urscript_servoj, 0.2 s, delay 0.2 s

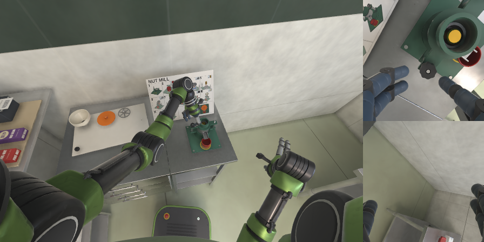R joints 29 -21 141 0 -108 0, 387 -392 246, 69 -38 -62, 55 -30 78, 126, tips 0 -75 146, 12 74 147, -12 74 147. L joints -18 36 59 40 -111 73, 597 -20 160, -2 -2 -100, -69 -72 3, 41, tips 0 30 146, 12 -28 147, -12 -29 147. Torso joints 825. Base. Camera 103 3 918, 54 4 -84, 7 -100 0
servoj([0.5107, -0.3592, 2.4548, 0.0011, -1.8931, -0.0081]) # right
rq_move(0) # right
set_thumb([0.000, -0.075, 0.146]) # right
set_index([0.012, 0.074, 0.147]) # right
set_middle([-0.012, 0.074, 0.147]) # right
servoj([-0.3146, 0.6364, 1.0268, 0.6915, -1.9360, 1.2806]) # left
rq_move(171) # left
set_thumb([0.000, 0.030, 0.146]) # left
set_index([0.012, -0.028, 0.147]) # left
set_middle([-0.012, -0.029, 0.147]) # left
set_torso([0.825])
set_base([0.000, 0.000, 0.0000])

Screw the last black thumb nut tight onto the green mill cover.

servoj([0.5120, -0.3604, 2.4564, 0.0017, -1.8931, -0.0092]) # right
servoj([-0.2093, 0.7710, 0.7275, 0.5818, -1.9163, 0.9784]) # left
rq_move(167) # left
set_thumb([0.000, 0.031, 0.146]) # left
set_index([0.012, -0.029, 0.147]) # left
set_middle([-0.012, -0.030, 0.147]) # left
set_base([0.000, 0.000, -0.0007])
